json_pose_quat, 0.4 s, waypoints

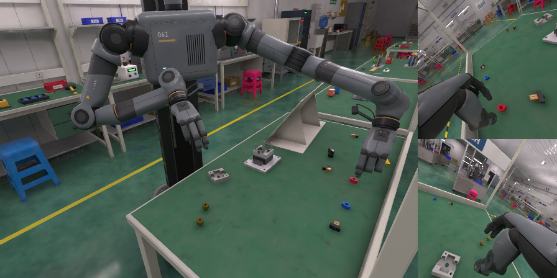R 400 -48 835, 24 14 -96, 97 -11 23, 61, tips 17 8 124, 27 85 125, 6 85 125, -13 40 67. L 619 402 735, 0 -1 -100, -52 85 -1, 15, tips 17 -24 124, 25 -68 125, 6 -44 75, -13 -40 67. Base. Camera 994 -232 1163, -84 30 -46, 36 93 -5
{"right": {"position": [0.400, -0.048, 0.835], "rotation": [0.032, 0.731, 0.668, 0.137], "gripper": 0.061, "thumb": [0.017, 0.008, 0.124], "index": [0.027, 0.085, 0.125], "middle": [0.006, 0.085, 0.125], "ring": [-0.013, 0.040, 0.067]}, "left": {"position": [0.619, 0.402, 0.735], "rotation": [0.004, 0.271, -0.962, 0.005], "gripper": 0.015, "thumb": [0.017, -0.024, 0.124], "index": [0.025, -0.068, 0.125], "middle": [0.006, -0.044, 0.075], "ring": [-0.013, -0.040, 0.067]}, "base": [0.000, 0.000, 0.000]}

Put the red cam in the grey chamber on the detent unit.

{"right": {"position": [0.399, -0.048, 0.835], "gripper": 0.062, "ring": [-0.013, 0.040, 0.066]}, "left": {"position": [0.619, 0.402, 0.732], "rotation": [0.003, 0.273, -0.962, 0.003], "gripper": 0.016, "index": [0.026, -0.069, 0.125], "ring": [-0.013, -0.040, 0.066]}}
